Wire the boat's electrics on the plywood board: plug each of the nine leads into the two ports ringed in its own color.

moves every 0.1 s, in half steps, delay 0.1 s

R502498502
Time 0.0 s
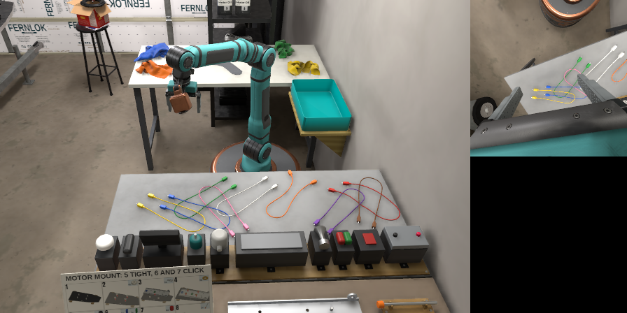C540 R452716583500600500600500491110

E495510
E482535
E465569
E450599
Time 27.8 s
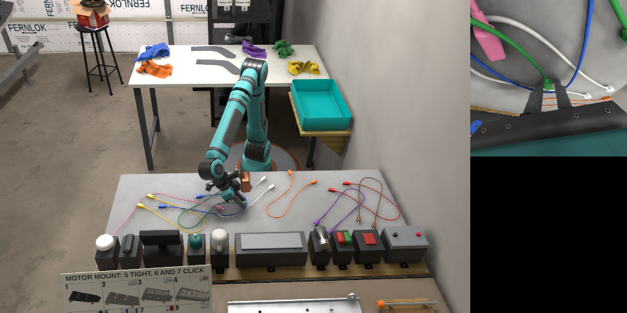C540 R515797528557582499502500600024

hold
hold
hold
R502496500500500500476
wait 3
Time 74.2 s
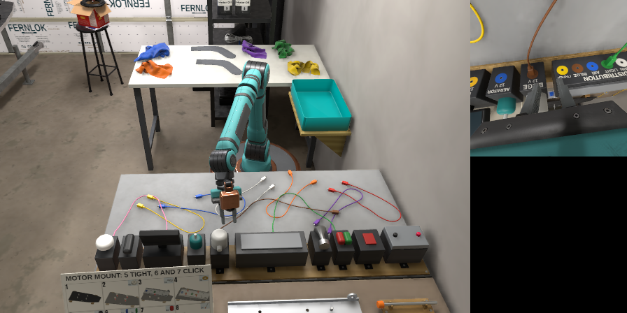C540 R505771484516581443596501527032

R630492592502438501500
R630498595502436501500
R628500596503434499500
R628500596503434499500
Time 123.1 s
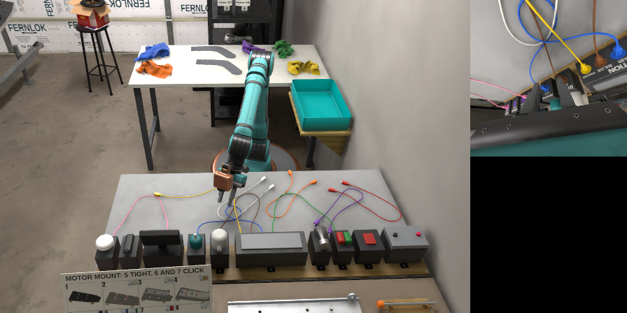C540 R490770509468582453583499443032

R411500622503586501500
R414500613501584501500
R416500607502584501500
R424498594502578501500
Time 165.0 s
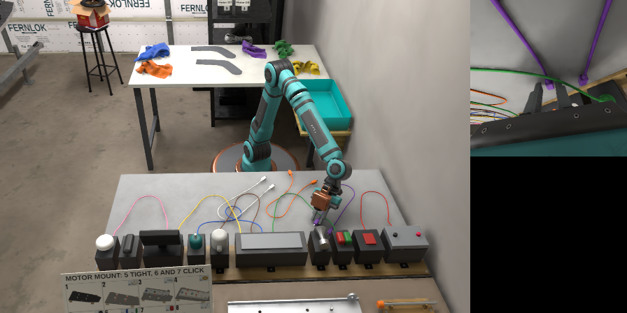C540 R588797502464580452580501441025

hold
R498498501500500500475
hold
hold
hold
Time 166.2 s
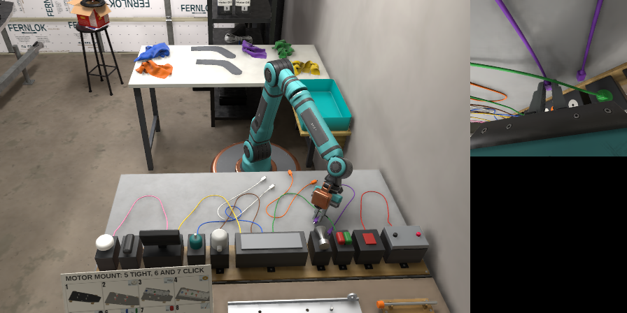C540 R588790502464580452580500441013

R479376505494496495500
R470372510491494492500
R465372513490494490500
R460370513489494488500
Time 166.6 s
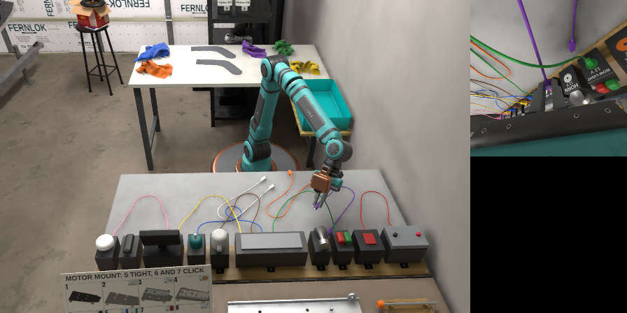C540 R584768503469580448582494443013

R459374511489494488500
R459372511489492488500
R460372512490492488500
R463372512490492488500
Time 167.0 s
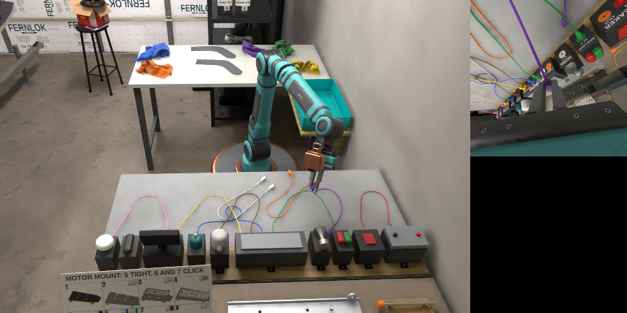C540 R577744505478578442584484447013

R467372511488494489500
R476372507488494488500
R484372505490494487500
R495372503490494487500
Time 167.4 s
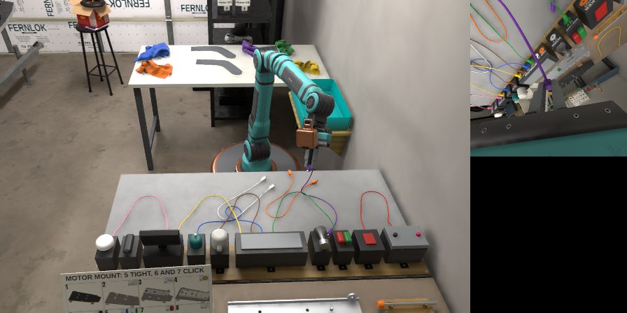C540 R572720507487575436584474452013

R499372503490494487500
R503372501491494487500
R503372501491492487500
R503374501491492487500
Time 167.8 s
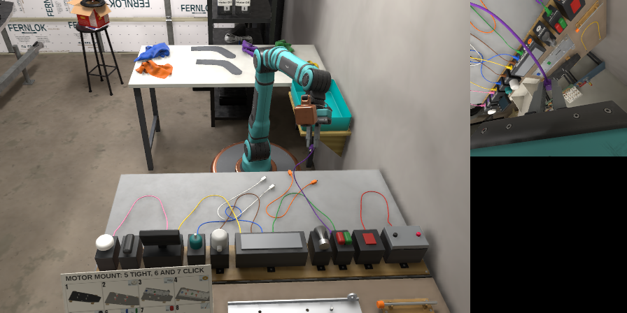C540 R572697507496573431583465457013

R503378501489494487500
R503390501490496489500
R501404502493496490500
R500422500494496492500
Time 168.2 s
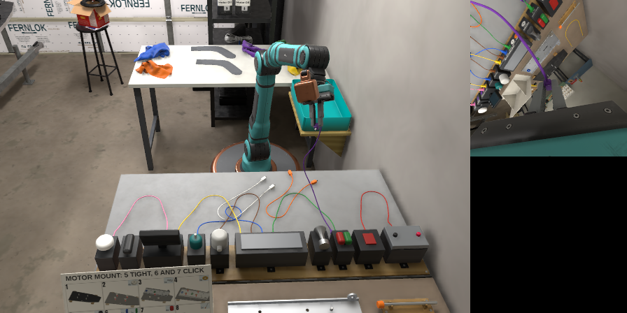C540 R572675506504569427582456463013

R500434500494496492500
R501442502495496493500
R501448502498498494500
R501452502498498494500
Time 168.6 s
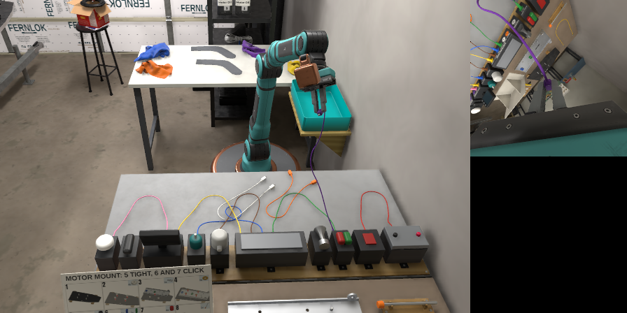C540 R573664506508566426581452466013

R499452503498498494500
R499450503496498495500
R499444503496498495500
R501428502495496493500
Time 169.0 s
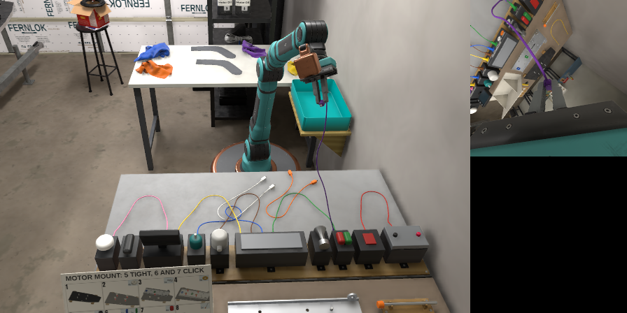C540 R573654506512565425579448468013

R501418502497496493500
R501428502498498494500
R501452502499498496500
R499474503
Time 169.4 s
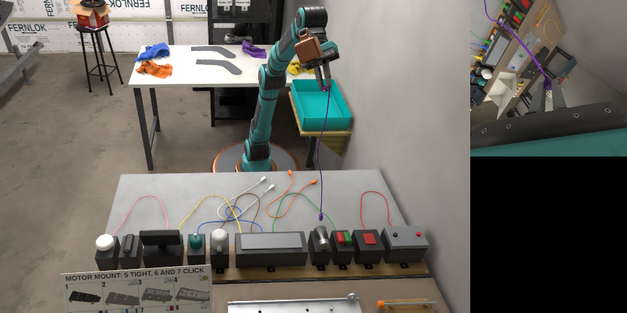C540 R573641506516563424578445470013

hold
hold
hold
hold
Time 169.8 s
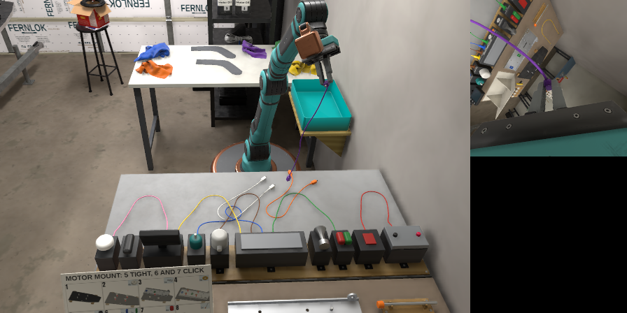C540 R573639506516563424578444471013

hold
hold
R498500505
hold
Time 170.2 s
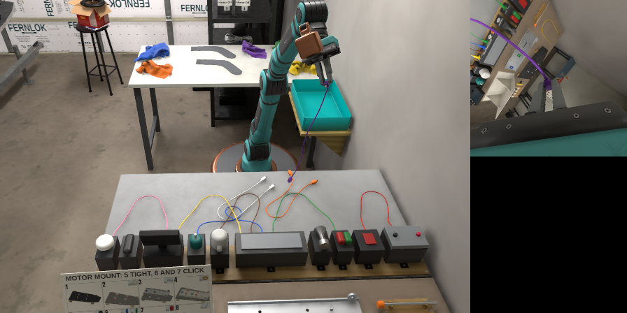C540 R573639506516563424578444471013

hold
hold
R499498503
hold
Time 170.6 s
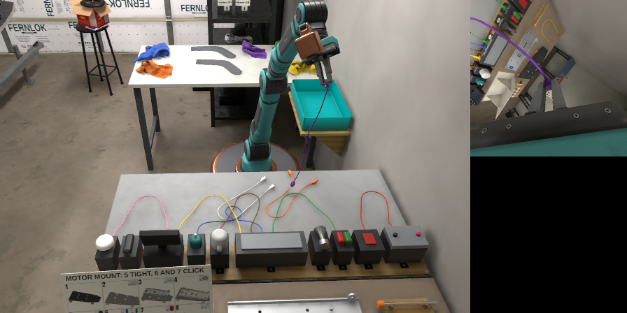C540 R573639506516563424578444471013

hold
hold
hold
hold
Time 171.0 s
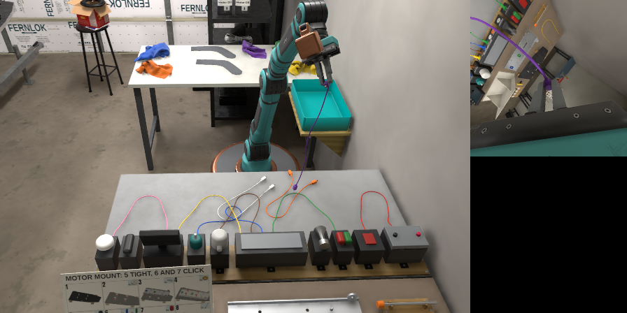C540 R573639506516563424578444471013

hold
hold
hold
hold
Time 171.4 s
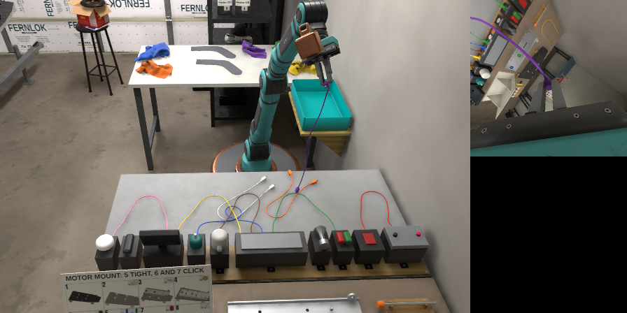C540 R573639506516563424578444471013

hold
hold
hold
hold
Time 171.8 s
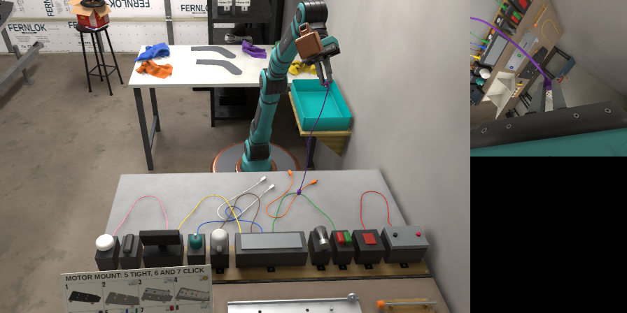C540 R573639506516563424578444471013

hold
hold
hold
hold
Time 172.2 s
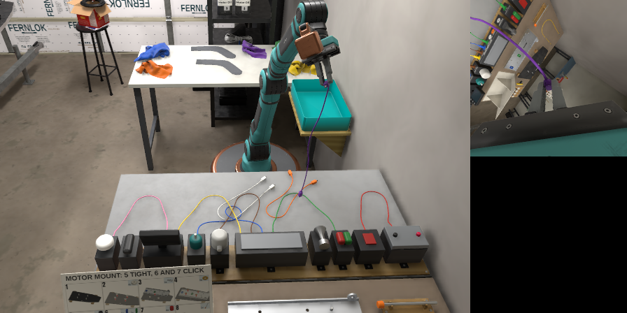C540 R573639506516563424578444471013

hold
hold
hold
hold
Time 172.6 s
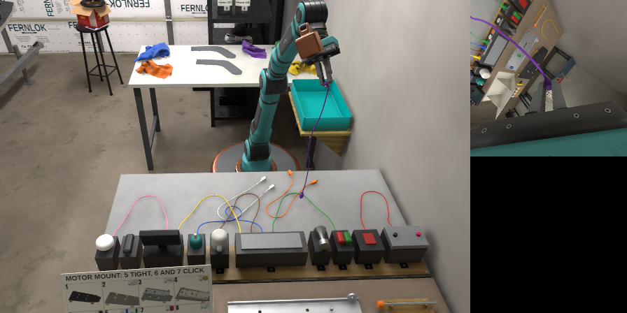C540 R573639506516563424578444471013

hold
hold
hold
hold
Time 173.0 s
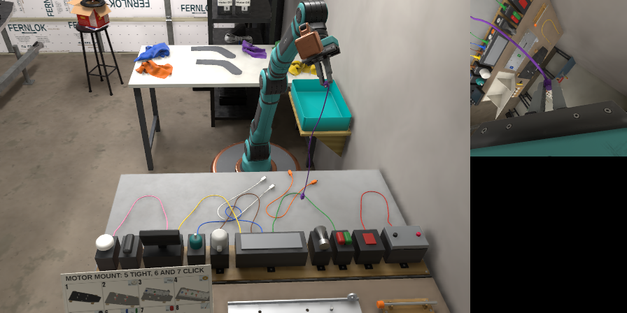C540 R573639506516563424578444471013

hold
hold
hold
hold
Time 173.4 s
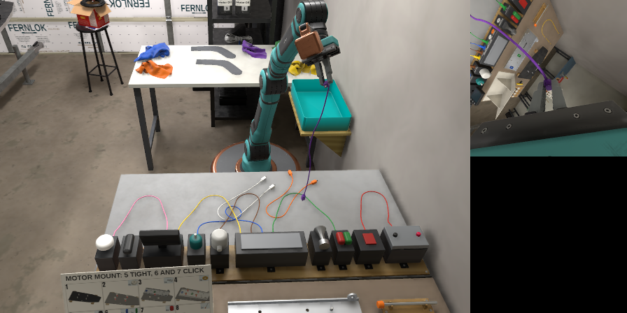C540 R573639506516563424578444471013

hold
hold
hold
hold
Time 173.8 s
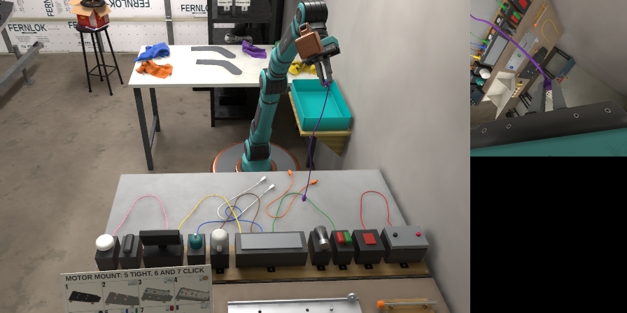C540 R573639506516563424578444471013

hold
hold
hold
hold
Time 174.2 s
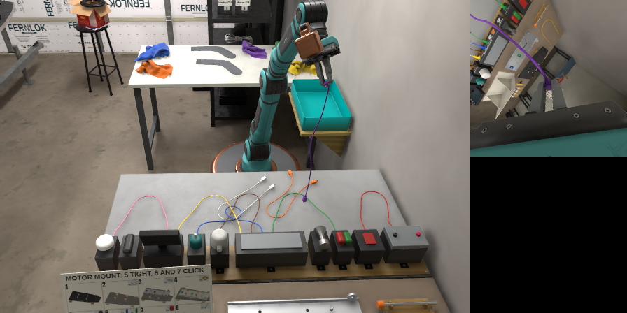C540 R573639506516563424578444471013

hold
hold
hold
hold
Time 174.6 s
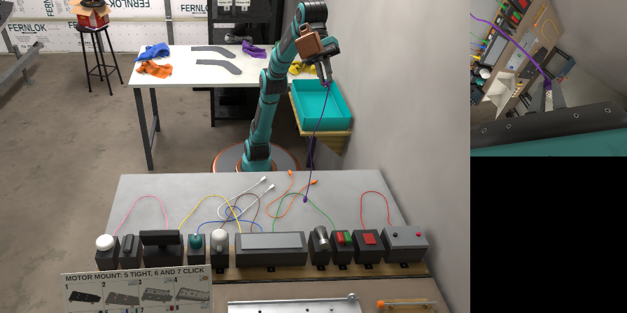C540 R573639506516563424578444471013

hold
hold
hold
hold
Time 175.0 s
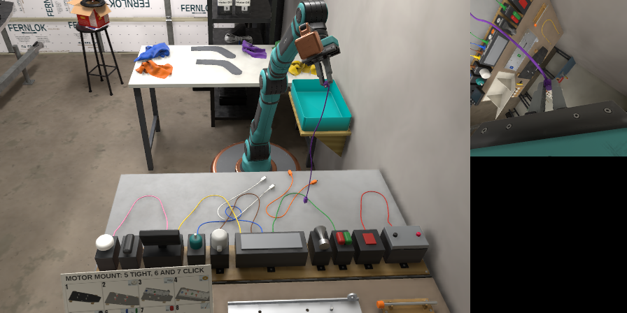C540 R573639506516563424578444471013

hold
hold
hold
hold
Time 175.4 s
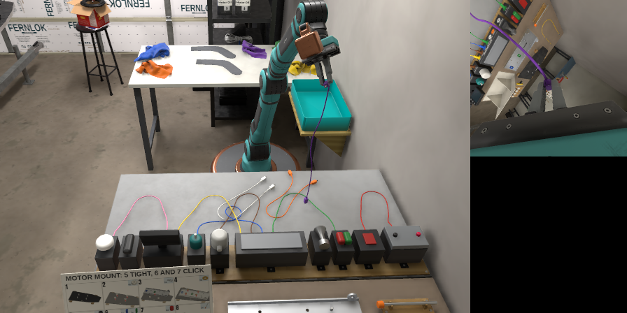C540 R573639506516563424578444471013

hold
hold
hold
R491498505
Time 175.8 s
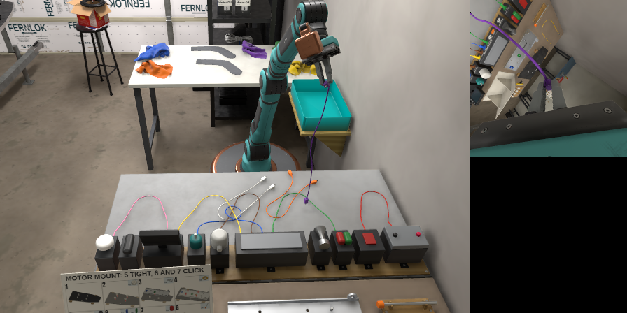C540 R573639506516563424578444471013

R482498509
R454496519501498502500
R423496529501496504500
R391496540502496506500
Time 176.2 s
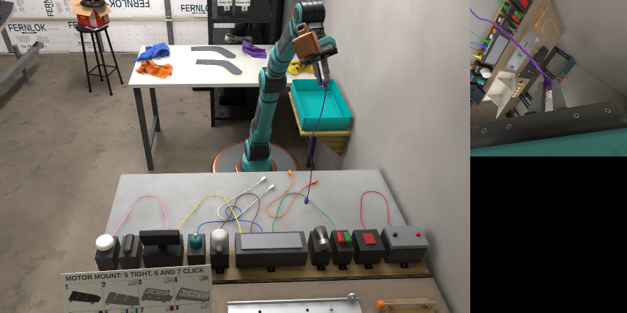C540 R569639508516563424578445471013

R370498547503494508500
R361498551503494509500
R357500551505494509500
R357500551505494509500
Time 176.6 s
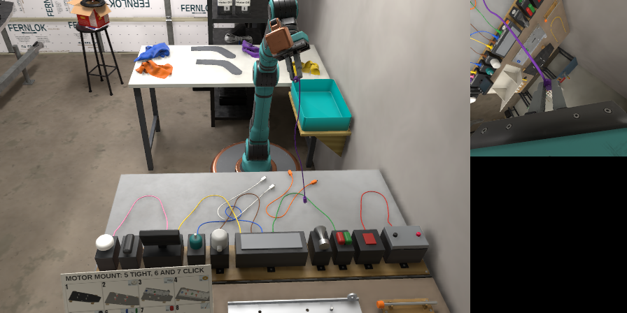C540 R548639515517565426582448474013

R357500551505494509500
R357502552503494510500
R359510552503494510500
R358532550503494510500
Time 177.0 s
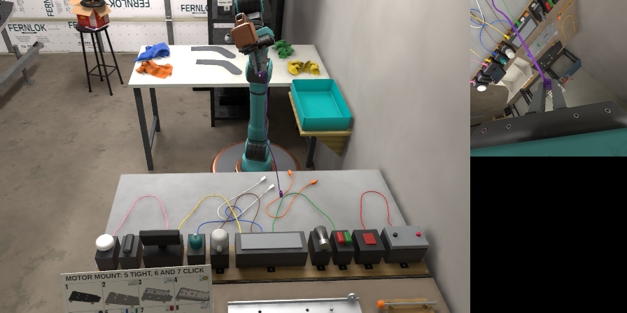C540 R518640525516568428586454476013

R358552551505496509500
R358572551504496509500
R360582551505494511500
R360580551505494511500
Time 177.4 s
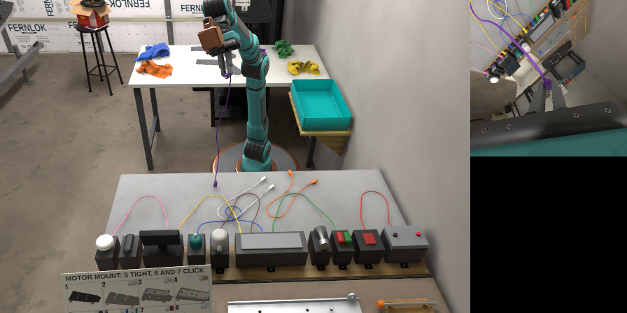C540 R494649533516570430588459479013

R359566549505494511500
R359540549504496509500
R359520550504494509500
R359504551504494509500
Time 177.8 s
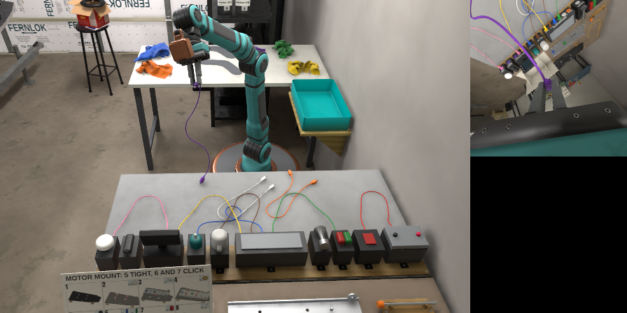C540 R464662543514572432592465482013

R358502548504494509500
R359508542502494510500
R359522532502494510500
R365552508504494510500
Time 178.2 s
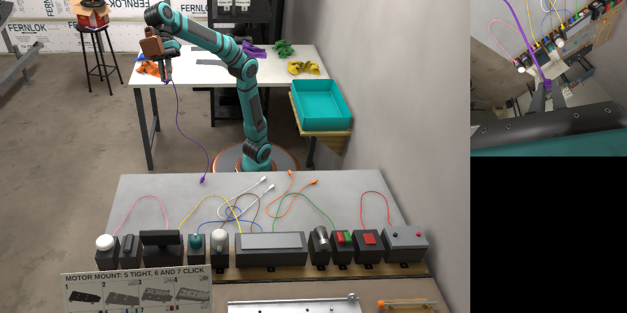C540 R436664551512574434595471485013

R378582482503494510500
R401608453503494510500
R425622435501494510500
R445630424501494510500
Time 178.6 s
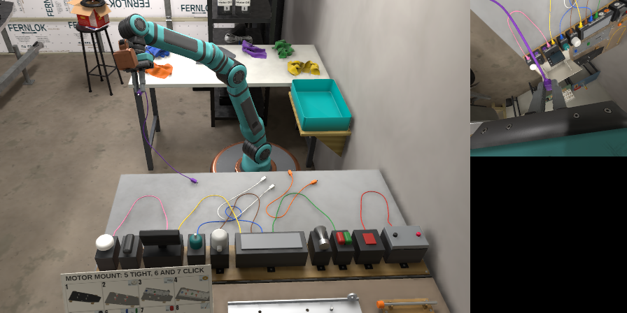C540 R416677548511576436596476489013

R455634418503494510500
R462632417503494510500
R469630416501494512500
R479632415501494512500
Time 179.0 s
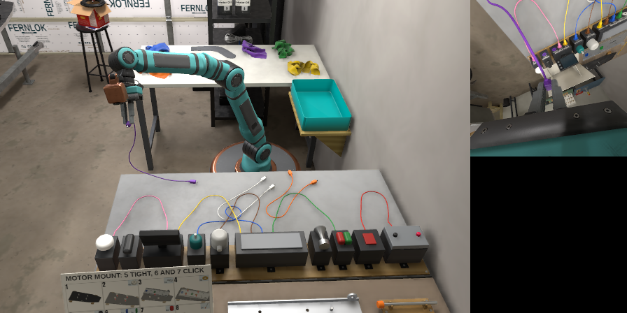C540 R405705531509577437598483493013

R486632415501494510500
R495630412501494510500
R500632410500494510500
R511632408500494510500
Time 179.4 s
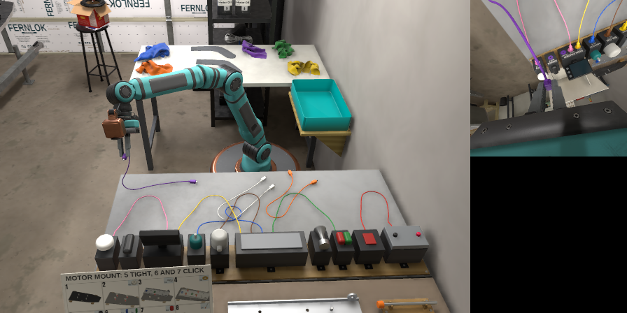C540 R402731514507578438599489497013

R518630408502496510500
R524630404502494510500
R529630402500494508500
R530630400500494508500
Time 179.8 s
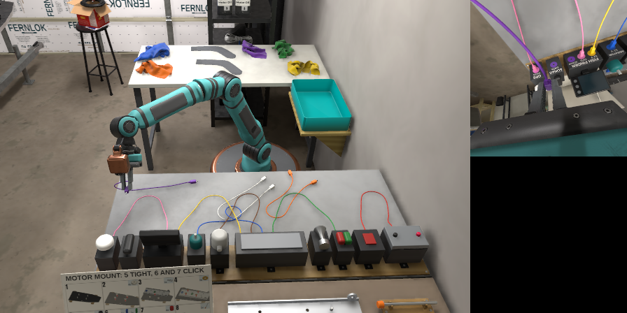C540 R405757496504580440600496501013

R529626404500496508500
R522612420
R516592442500498504500
R509558468
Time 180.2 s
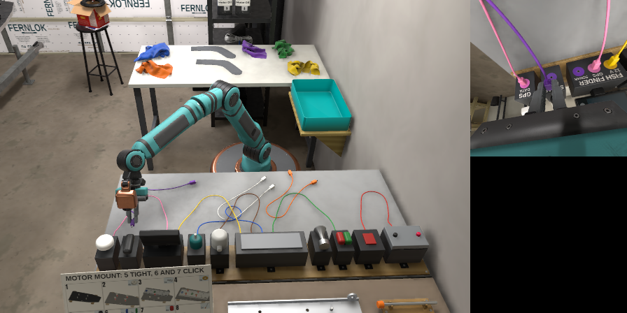C540 R410780479502580440600499503013

R504530486
hold
R502500502
hold
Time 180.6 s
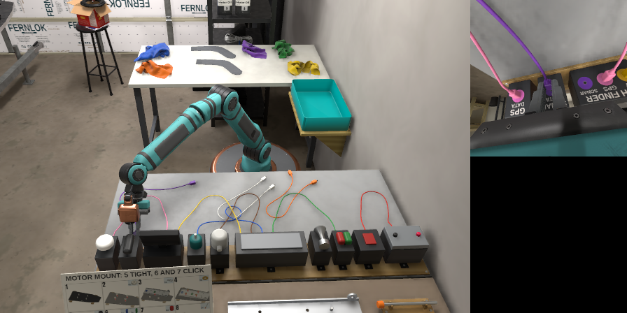C540 R410787476502580440600500504013

hold
hold
hold
R504494500
R506494500
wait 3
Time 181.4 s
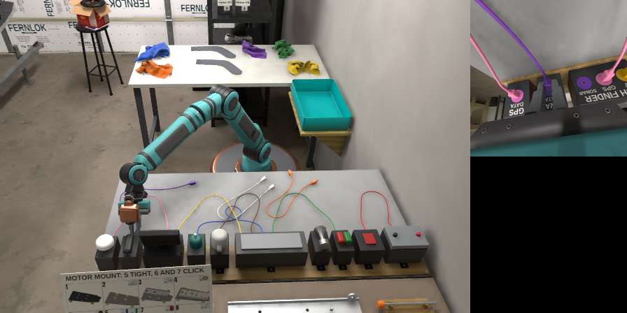C540 R411786476502580440600500504013

R500500498
R500502494
R500502490
R502498488
R502494486
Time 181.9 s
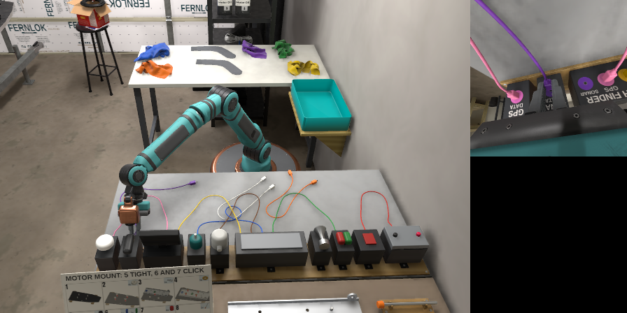C540 R410787474502580440600500504013

R503494484
R503496482
R503496480
R503496484
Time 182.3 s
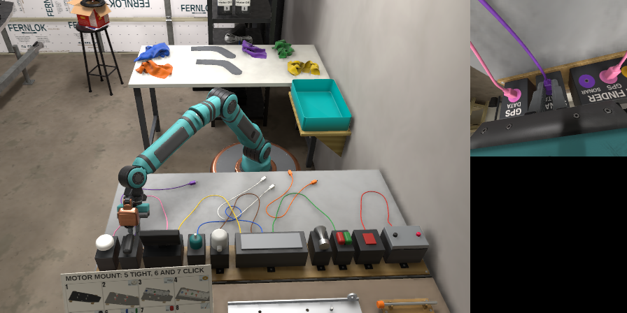C540 R410787472502580441600500504013

R502496488
R502496492
R502496496
R502496500
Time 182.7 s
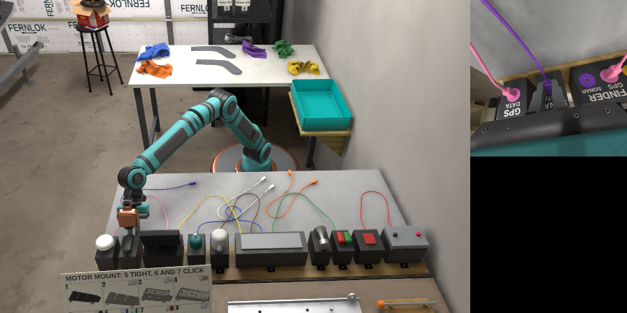C540 R410787471502581441600500504013

R502496504
R502496506
R502496504498500500500
hold
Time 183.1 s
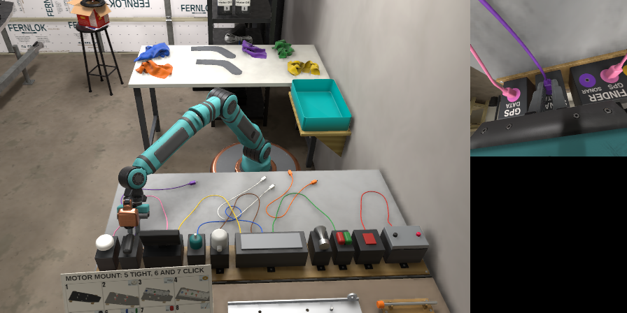C540 R410787471502580440600500504013

hold
R504496504500500500519
hold
hold
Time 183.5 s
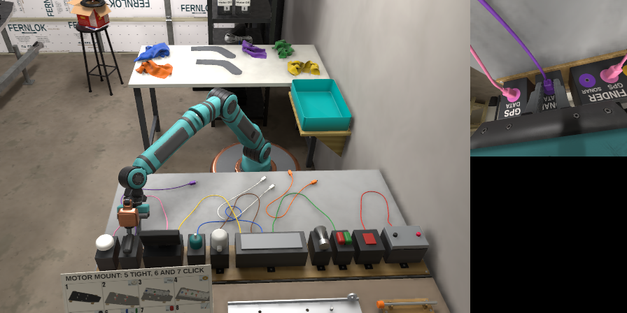C540 R411787471502580440600500504032

hold
R502496500
R502484500
R502468504500498500500
R506444514500492500500
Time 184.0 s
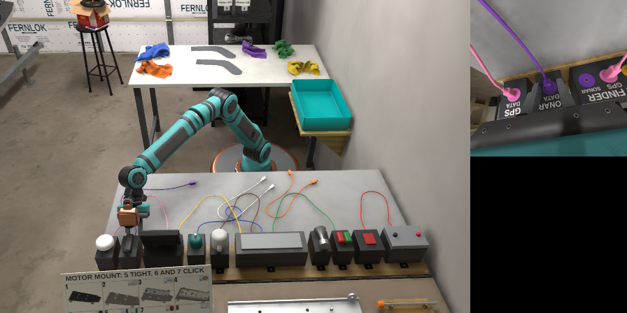C540 R411786471502580440600500504032

R513428531500484500500
R527426561500466500500
R539436593502450500500
R547456624502434500500
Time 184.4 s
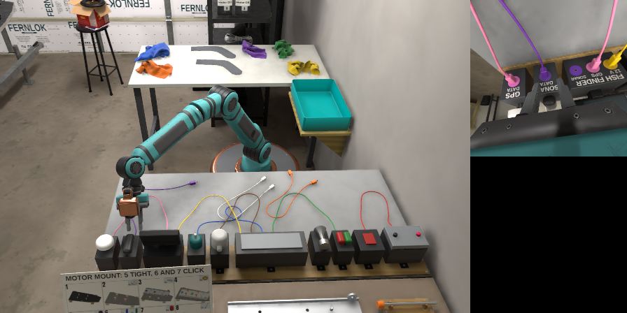C540 R413776477509580441599500514032

R556478640504424501500
R558494650504418501500
R557498654504416502500
R556500656503416499500
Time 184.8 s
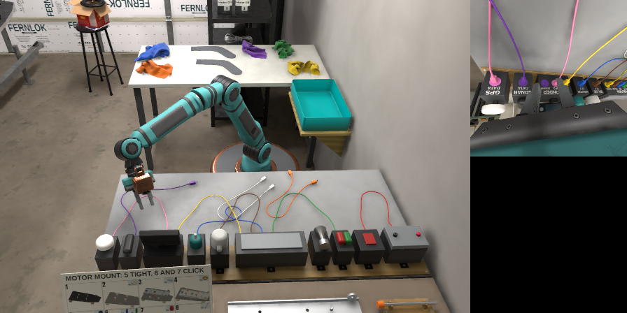C540 R423770504535581454579501562032

R555498657503416500500
R554498656504418502500
R551498653504420502500
R542498637503428501500
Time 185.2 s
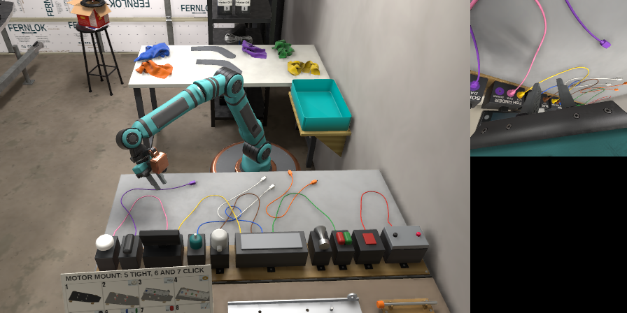C540 R433770533553582478537501593032

R535498615504440501500
R524498577504458501500
R515498545504476500500
R507500520502490500500
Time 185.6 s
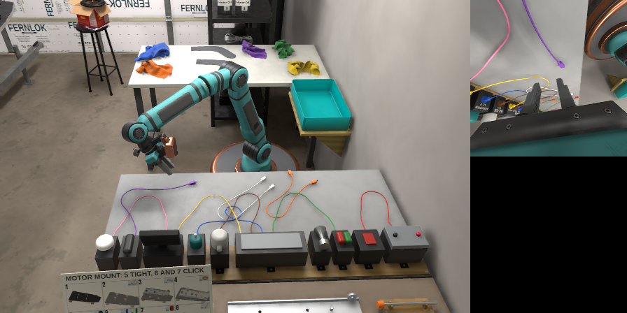C540 R438770551556583497505501600032

hold
hold
hold
hold
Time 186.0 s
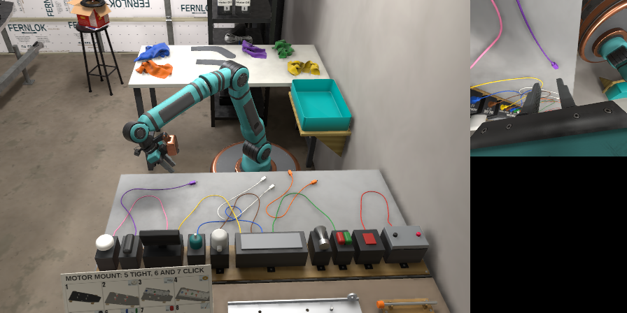C540 R439771553556583500500500600032

hold
R506496504500496500500
R514496506500492500500
R534498510500482500500
R554498515500470502500
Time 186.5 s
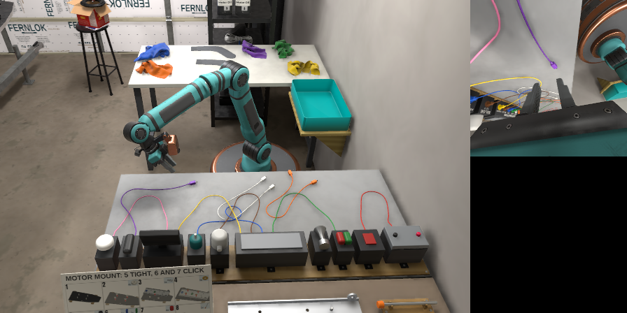C540 R441771554556582503495500600032

R573498520500460502500
R578500524500456502500
R569512522500462502500
R551532517500470502500
